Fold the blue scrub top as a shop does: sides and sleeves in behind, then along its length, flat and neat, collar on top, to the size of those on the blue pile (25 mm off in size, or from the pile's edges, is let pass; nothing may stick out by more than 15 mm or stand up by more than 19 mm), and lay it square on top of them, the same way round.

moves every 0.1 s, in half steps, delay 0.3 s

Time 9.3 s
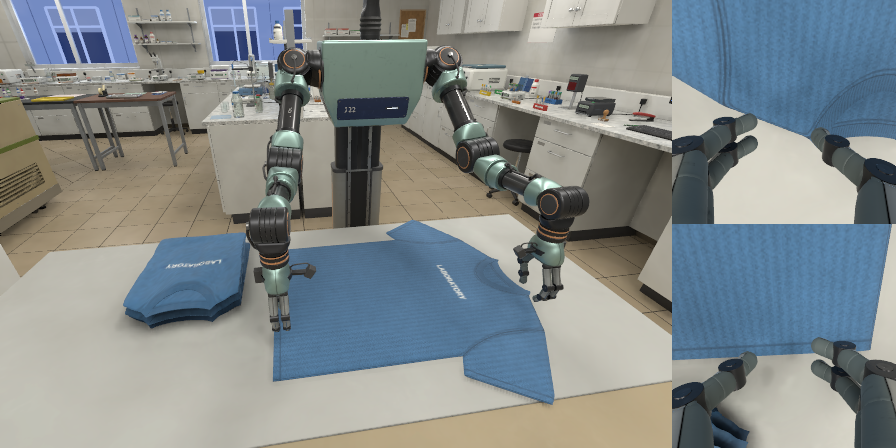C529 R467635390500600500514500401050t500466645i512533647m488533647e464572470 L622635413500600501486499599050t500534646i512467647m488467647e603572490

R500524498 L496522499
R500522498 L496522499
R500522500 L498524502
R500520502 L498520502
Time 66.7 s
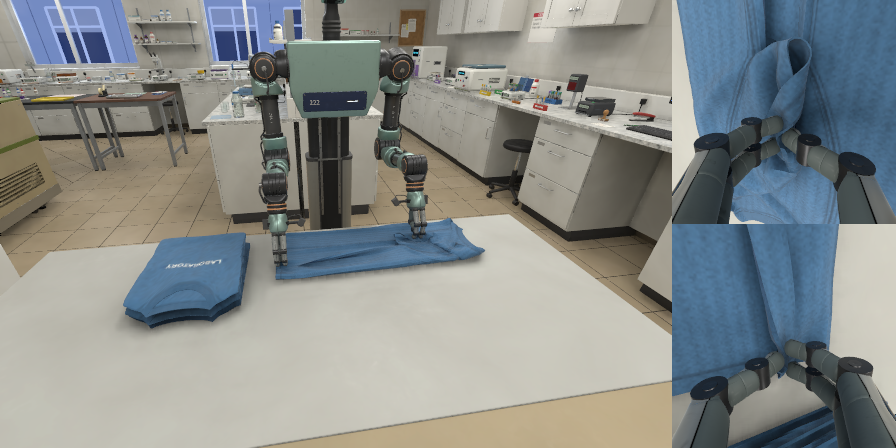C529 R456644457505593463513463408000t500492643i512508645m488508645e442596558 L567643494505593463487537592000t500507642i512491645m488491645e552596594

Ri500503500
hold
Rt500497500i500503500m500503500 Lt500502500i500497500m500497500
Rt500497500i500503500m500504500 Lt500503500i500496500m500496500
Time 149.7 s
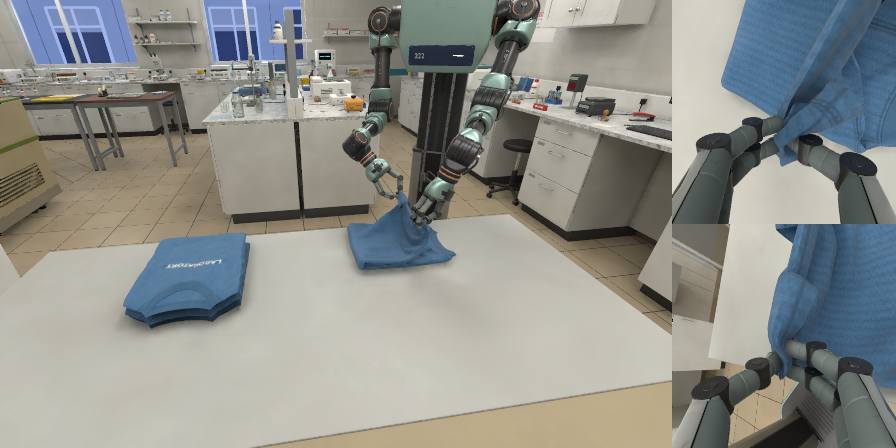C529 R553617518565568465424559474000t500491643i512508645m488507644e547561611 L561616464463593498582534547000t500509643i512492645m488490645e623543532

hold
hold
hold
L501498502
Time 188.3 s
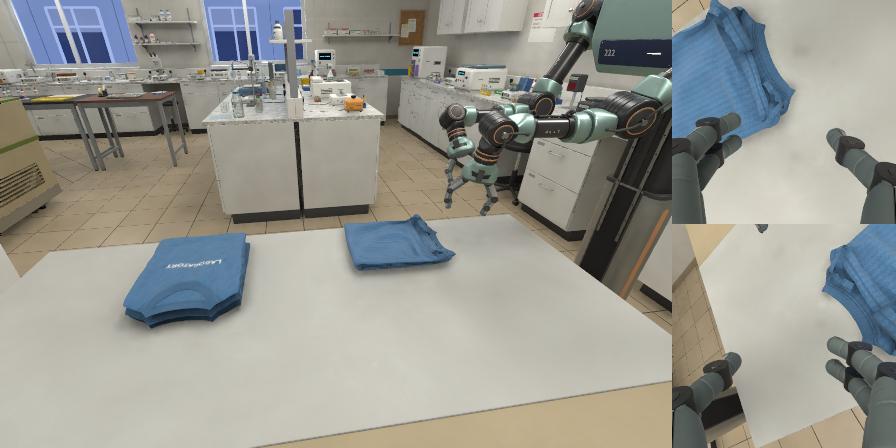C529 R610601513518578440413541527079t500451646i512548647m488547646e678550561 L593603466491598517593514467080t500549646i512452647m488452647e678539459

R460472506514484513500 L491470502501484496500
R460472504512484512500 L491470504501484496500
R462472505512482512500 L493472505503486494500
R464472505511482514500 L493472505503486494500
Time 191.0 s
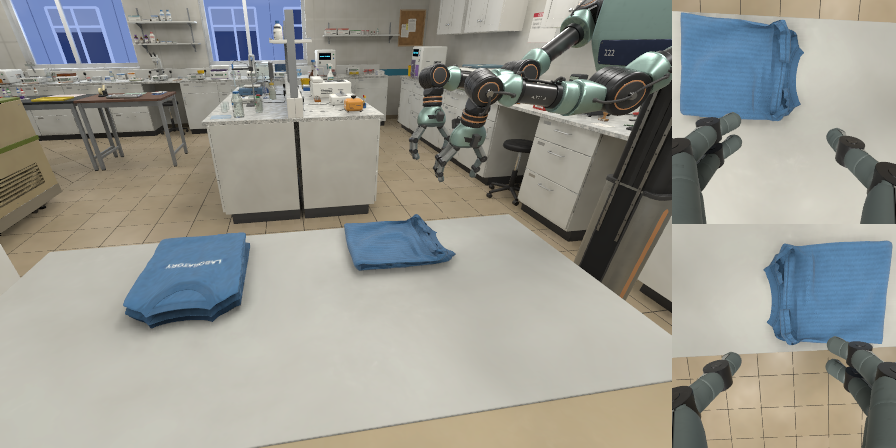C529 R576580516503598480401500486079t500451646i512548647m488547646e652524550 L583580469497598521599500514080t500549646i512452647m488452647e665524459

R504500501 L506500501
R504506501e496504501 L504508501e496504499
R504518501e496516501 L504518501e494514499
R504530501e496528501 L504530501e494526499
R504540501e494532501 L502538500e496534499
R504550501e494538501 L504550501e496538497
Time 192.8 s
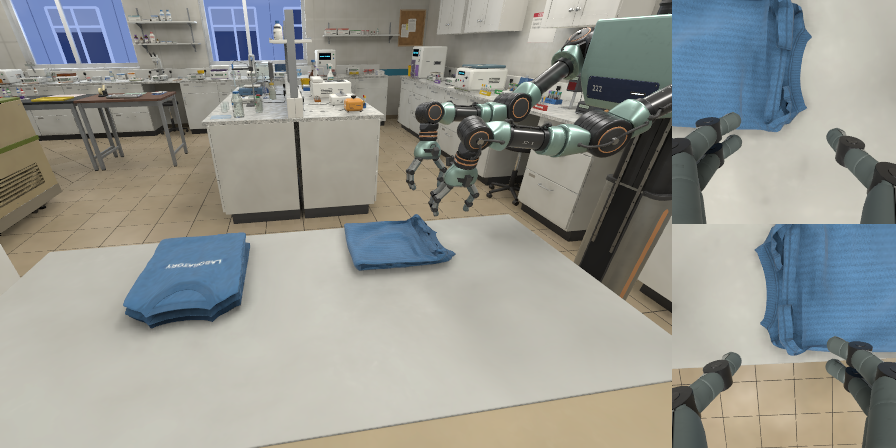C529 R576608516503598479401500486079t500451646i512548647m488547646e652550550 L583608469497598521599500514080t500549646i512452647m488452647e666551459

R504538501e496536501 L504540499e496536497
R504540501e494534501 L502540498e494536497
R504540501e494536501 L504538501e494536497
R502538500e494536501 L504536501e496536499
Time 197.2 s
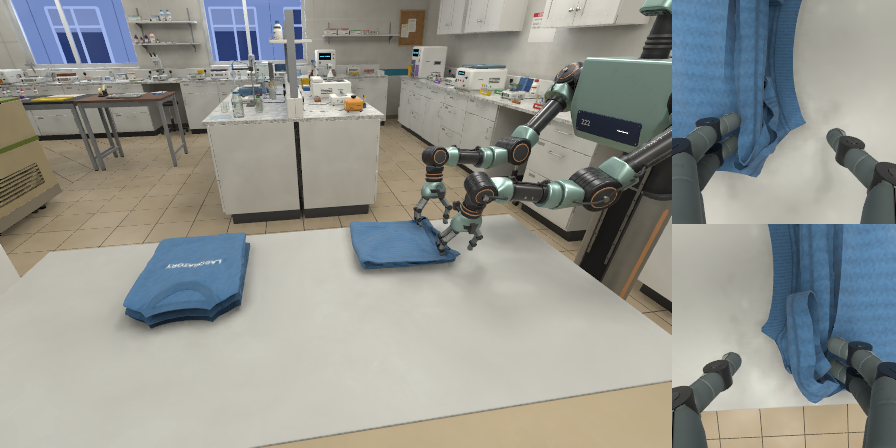C529 R588643518503597475401500486080t500451646i512548647m488548646e664588551 L594643471496597524599500514080t500549646i512452647m488451647e676589460

R508498502 L510498500
R506498501m500499501
hold
hold
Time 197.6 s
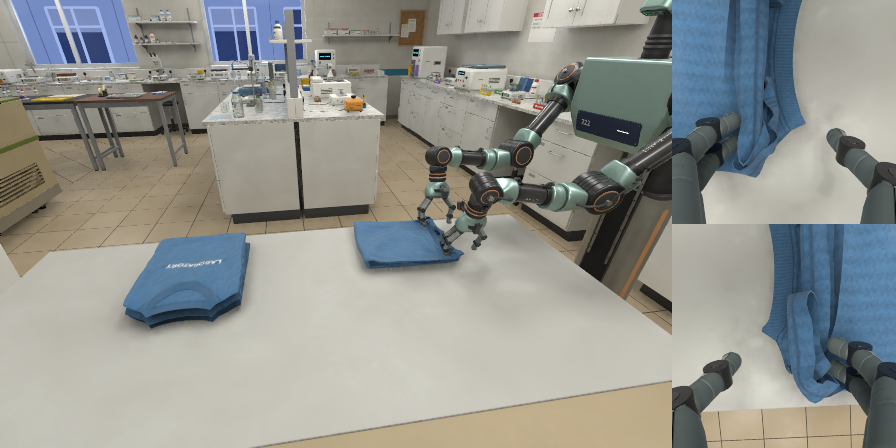C529 R591643518504597474401500486080t500451646i512548647m488548646e667591552 L598643471496597525599500514080t500549646i512452647m488451647e679591461

Rm500498500
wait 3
R500500500 L500498500
hold
Rm500499499
hold
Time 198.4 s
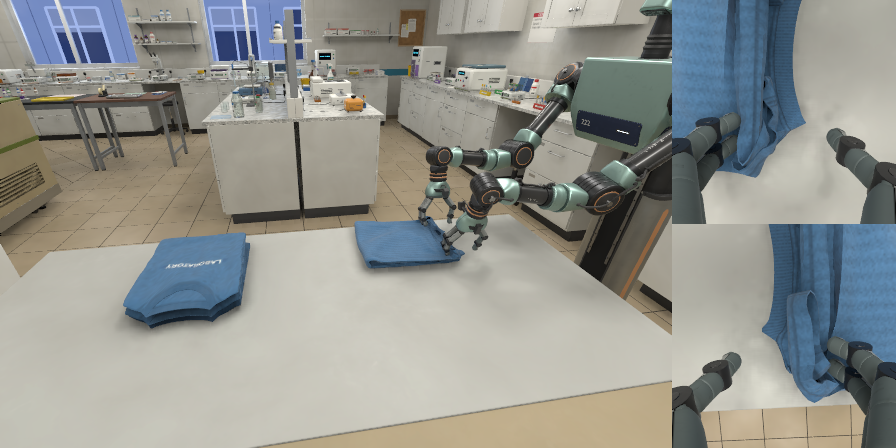C529 R592643518504597474401500486080t500451646i512548647m488548647e667591552 L598643471496597525599500514080t500549646i512452647m488451647e680592461

hold
L502500500502500500500
R502500500498500500500 L502502500504500501500
R502504500496500499500m500500501 L502506498504500501500
R502506500494500499500 L502508498504500501500
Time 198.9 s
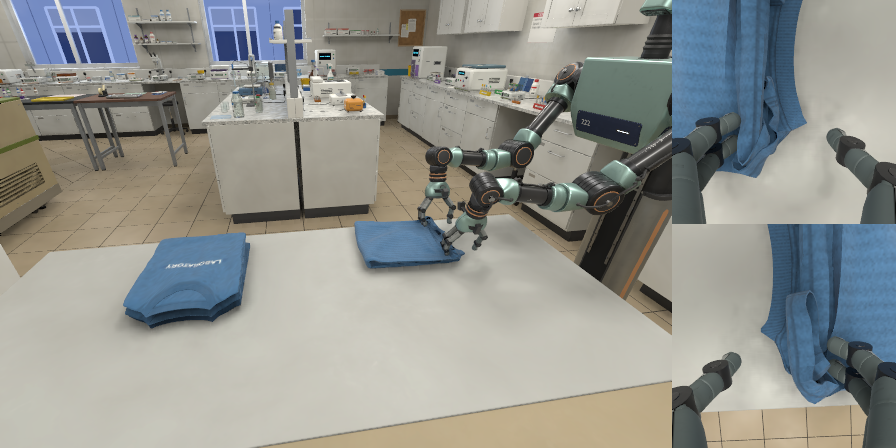C529 R591644518504597474401500486079t500451646i512548647m488547646e667591552 L598643471496597525599500514080t500549646i512452647m488452647e680591461

R502506502 L502508500504500501500
R502506502496500499500 L502508500504500501500
R502506500496500499500 L502506498504500501500
R502506500496500499500 L502504498
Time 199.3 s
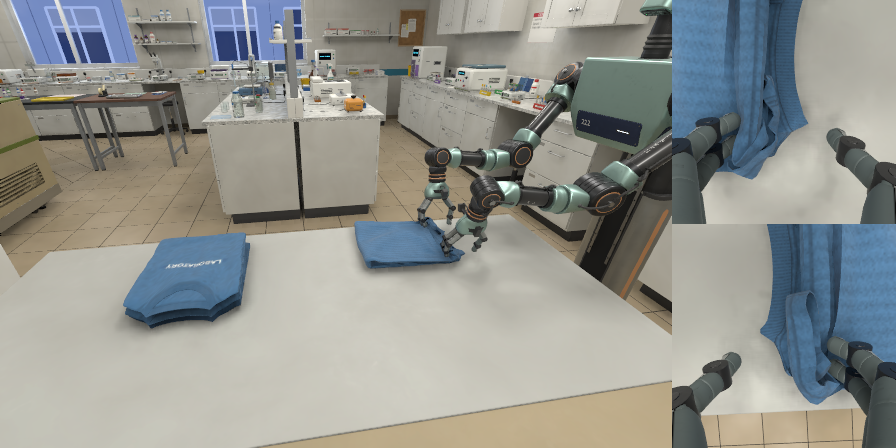C529 R591645518504596472401500486080t500451646i512548647m488548647e667591553 L598644471496596528599500514080t500549646i512452647m488452647e680592460

Rm500501500 L500504500502500498500
hold
hold
hold
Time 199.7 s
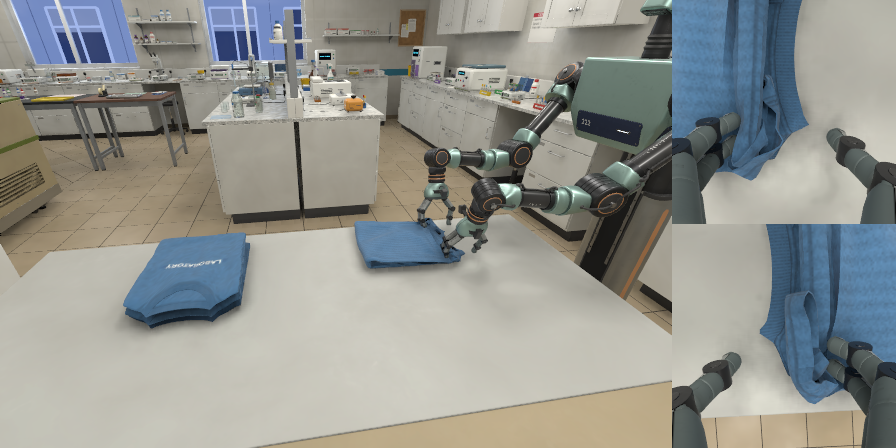C529 R591645519504595469401499486079t500451646i512548647m488547647e666591554 L598645471495595530599501514080t500549646i512452647m488452647e680592459

Rm500502500 Lm500499500
hold
hold
R502504498
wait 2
Rm500502501
L504502501
R508504502m500503501 L508502500m500499501
R514502501501500496500 L512502500501500496500
R522502502500498492500 L520500502501500494500
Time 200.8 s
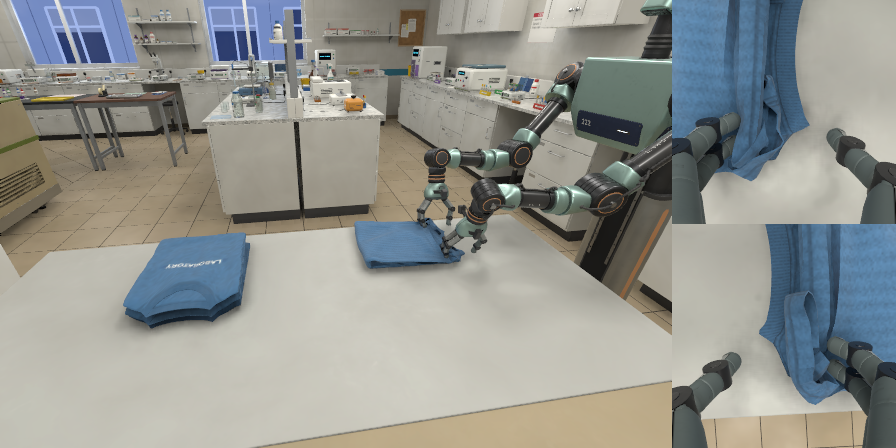C529 R591645518503595469401499487080t500451646i512548647m488547646e667592554 L598645471495595530599500514080t500549646i512452647m488452646e680592459

R530500504500498490500 L530500502502500492500
R536500505500498490500m500497500 L536500503502502490500
R540500504500498490500m500495500 L540498504504502489500m500504500
R540500504500498488500m500494500 L540498504504502489500m500505500
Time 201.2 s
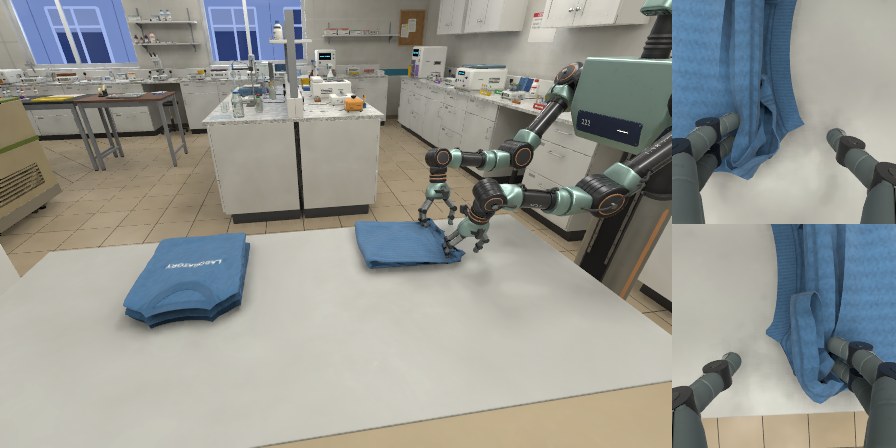C529 R593645519506595469401501486083t500451646i512548647m488553647e668592554 L600645471497595531599499514082t500549646i512452647m488449647e681593459

R540500504500498488500m500493501 L538500503502500488500m500506500
R538500503500500488500m500493501 L536500503502502490500
R536500505500500488500m500493501 L536498505502502490500m500506501
R532500504m500493501 L532500504502500490500
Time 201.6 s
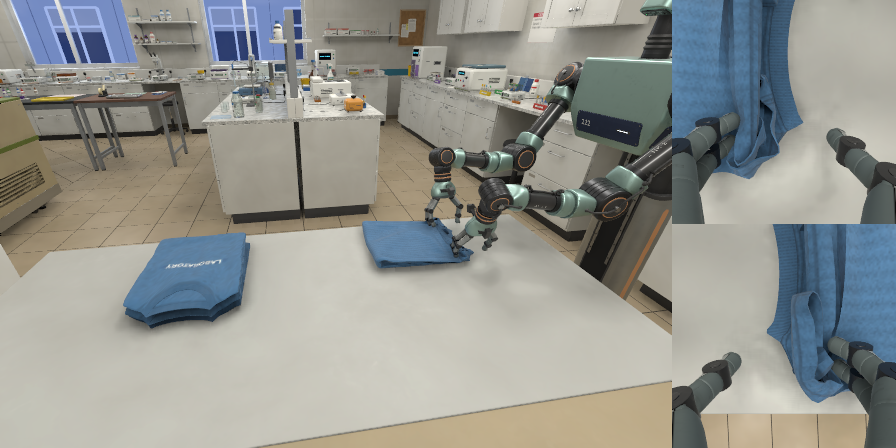C529 R600644520511594469401507485082t500451646i512548647m488552646e671595554 L607644472502594533599493512082t500549646i512452647m488449646e684595459

R524502503502498492500 L524500503502500492500
R516502501 L516502501m500504500
hold
Rm500496500 L504502501
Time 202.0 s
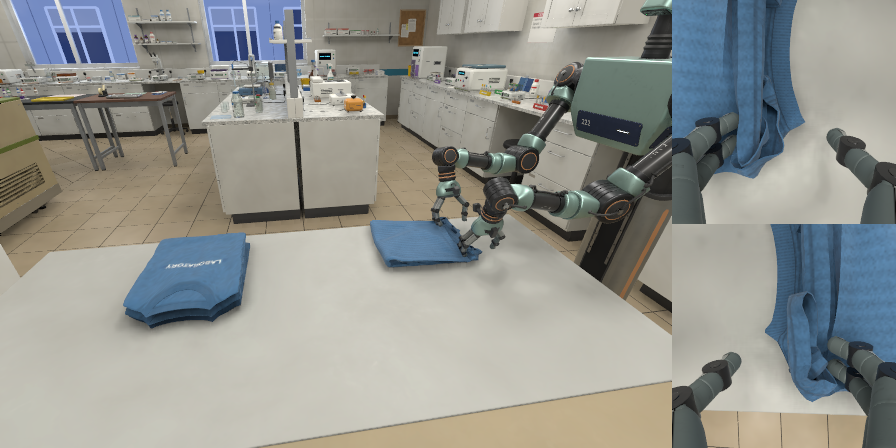C529 R606644520516594469402511485080t500451646i512548647m488548647e674597554 L613644472507594534599488512080t500549646i512452647m488452647e687597460

hold
Rm500497500
Rm500498500
Rm500499500 Lm500502501
L502500500m500501501
Rm500500501 L500494500500496498500
L496486499502494500500
L488476500504488503500
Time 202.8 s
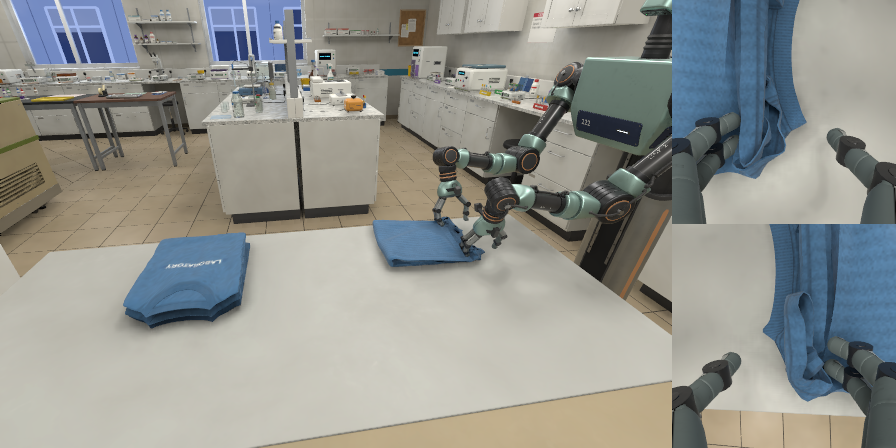C529 R607644521517594470402513484079t500451646i512548647m488546646e675597554 L614644472508594534599487511080t500549646i512452647m488453646e688598460

L480468498503484507500m500499500
Rm500501500 L472460499504480509500
L467458502504478509500
L463460503504476509500m500498500
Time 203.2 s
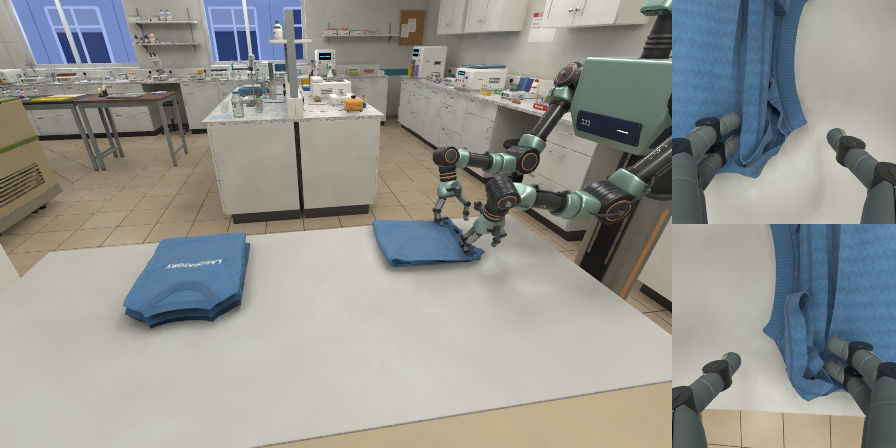C529 R607644521517594470402513484079t500451646i512548647m488546647e675597554 L613641472506593535598488515079t500549646i512452647m488454647e688598459

L460466506504474511500
Rm500501501 L456472508504474511500
Rm500502501 L455480510504476511500
L453486509504476511500
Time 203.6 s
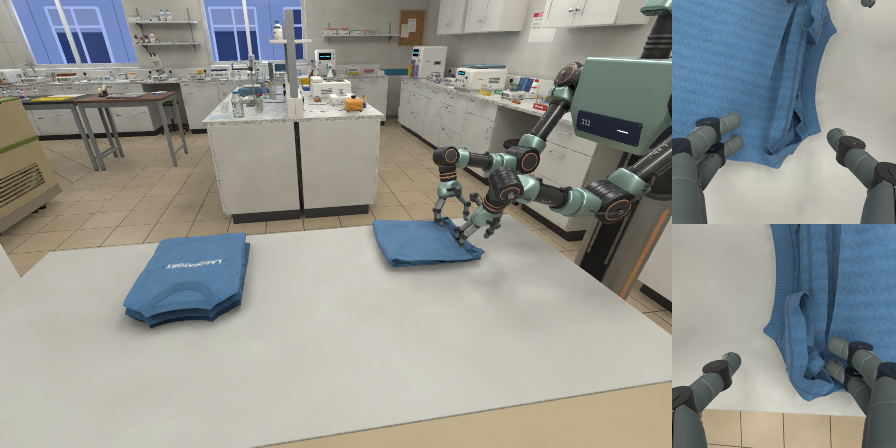C529 R607644521517594470402513484080t500451646i512548647m488547646e675597554 L606634472495592538595493530080t500549646i512452647m488453647e686597459

L451492511506474511500
Rm500502500 L448498514506474511500
L444506518504474511500
Rm500503500 L443512519504474511500
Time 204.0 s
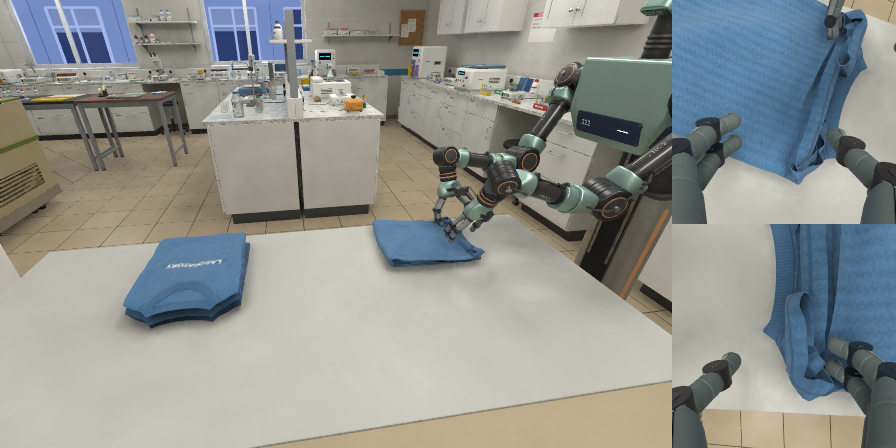C529 R607643521517594470402513484080t500451646i512548647m488547647e675597554 L596629474481590538589499546080t500549646i512452647m488452647e684595459

L443518521504474513500
L441524521504476513500
L441528521504478511500
Rm500503500 L449526521504480509500
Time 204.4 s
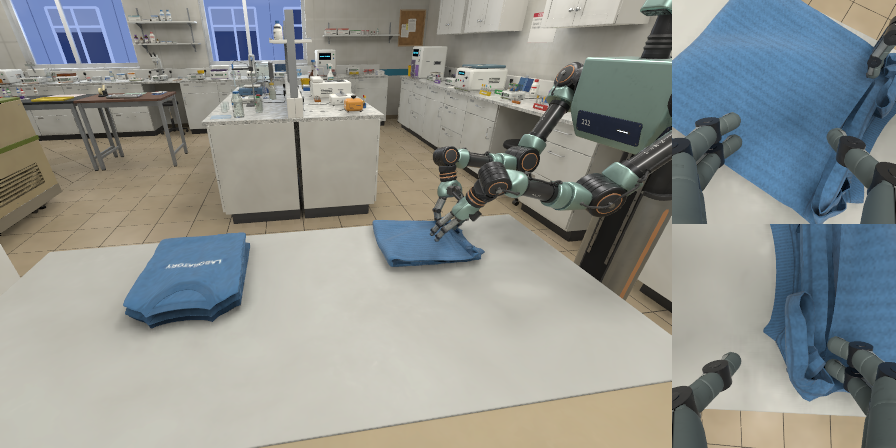C529 R607644521517594470402513484080t500451646i512548647m488547647e675597554 L584630477468587537578503562080t500549646i512452647m488452647e681593462

L458524518503482507500
L469518512501488506500
L480514508501492504500
R504500501498500498500 L493516505
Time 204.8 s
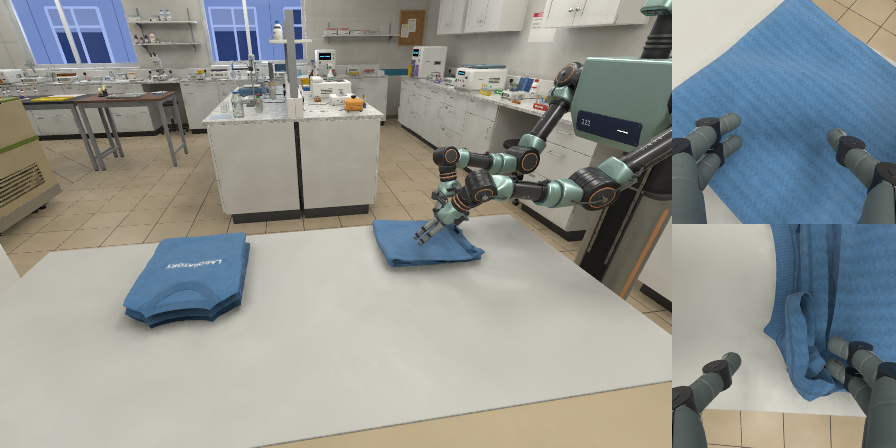C529 R607644521517594470402513484080t500451646i512548647m488547647e675597554 L572636481456584533567506574080t500549646i512452647m488452647e677589464

R504498501m500504500 L500518502
R504496501496500497500 L502522500
R504494501 L502526500
R502492500496500499500 L502524500
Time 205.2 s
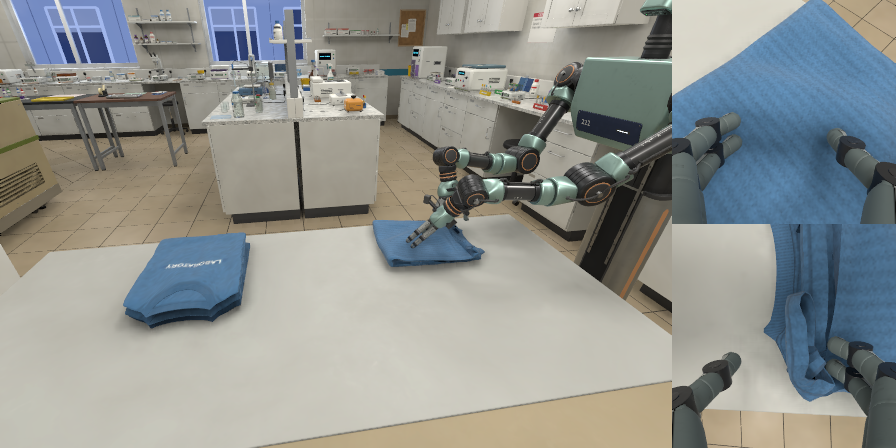C529 R607643521517594469402513484080t500451646i512548647m488548646e675597554 L567640483452582531562507578080t500549646i512452647m488452647e675586465

R502492500m500501501 L504518499
R502494500498500500500 L504510499m500500499
Rm500499500
Rm500498500 Lt500499500
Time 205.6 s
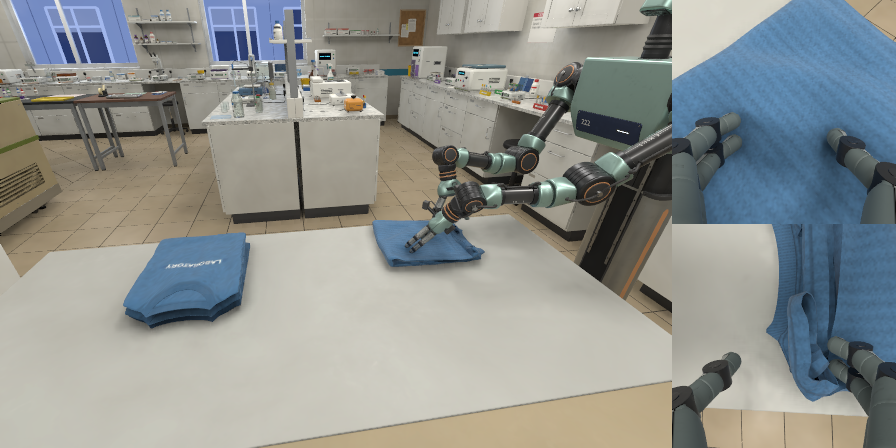C529 R608643521518593467402514484081t500451646i512548647m488550646e675598555 L566645483452582531562507578080t500549646i512452647m488452647e674586464

Rm500497500
hold
Rm500498500
Rm500498499
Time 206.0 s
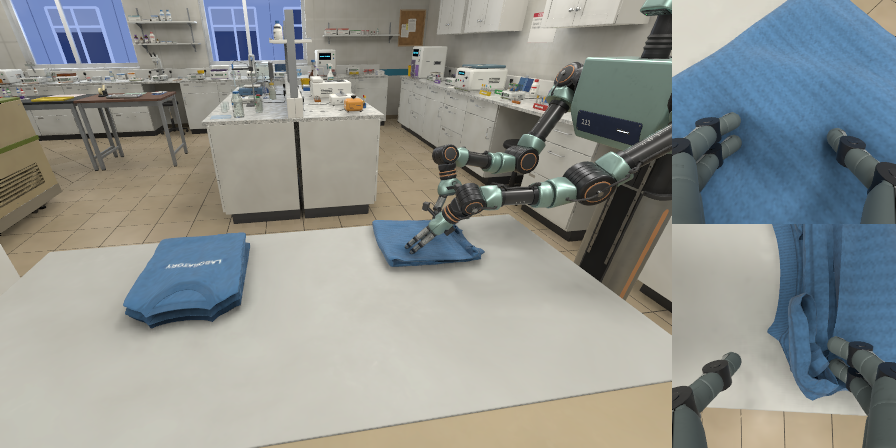C529 R608642521518592466402514484081t500451646i512548647m488550647e675598555 L566646483451582531562508578081t500549646i512452647m488452646e674585464

Lm500500501
R504500501
R508500500m500498500
R512498500498500500500
R516498501496500499500
R520498504
R524500505496502499500
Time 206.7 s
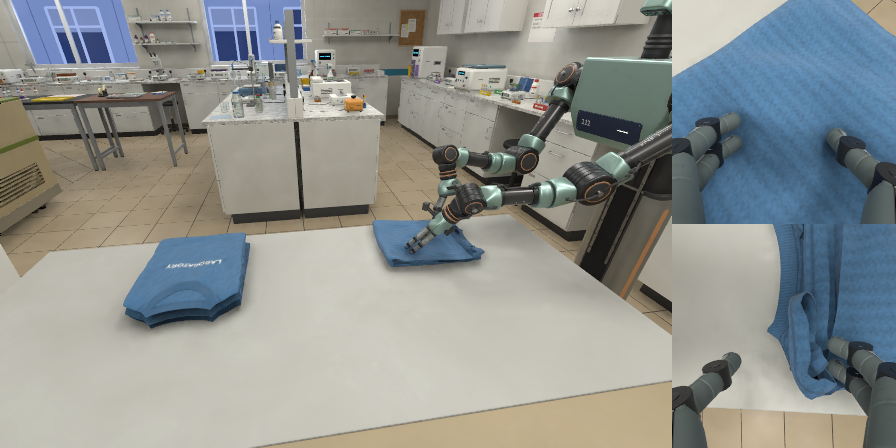C529 R608642521518592467402514484080t500451646i512548647m488548646e675598555 L566646483451582531562508578080t500549646i512452647m488452647e674585464

R524498503m500499501
R522500502496500499500
R522498502
R522500504496500497500
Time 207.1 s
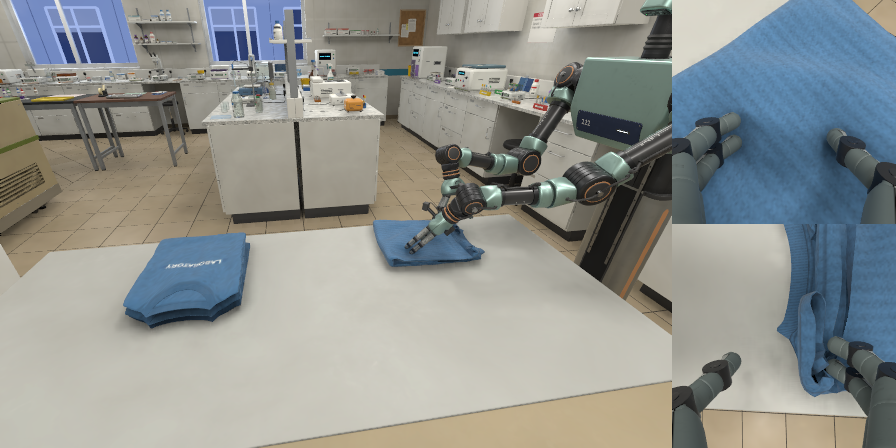C529 R612642521518592464402513484080t500451646i512548647m488547646e679600556 L566646483451582531562508578080t500549646i512452647m488452647e674585464

R522498502m500499500
R522498504496500499500
R518500501
R512500502498500500500m500500499
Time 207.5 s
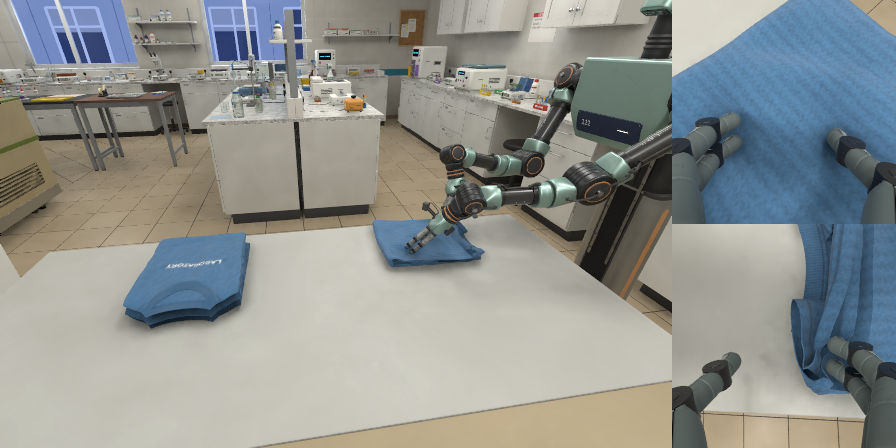C529 R616642522519591462402514484080t500451646i512548647m488548647e683602557 L566646483451582531562508578080t500549646i512452647m488452647e674585464

R506500499m500501500
Rm500501500 Lt500499500
hold
hold
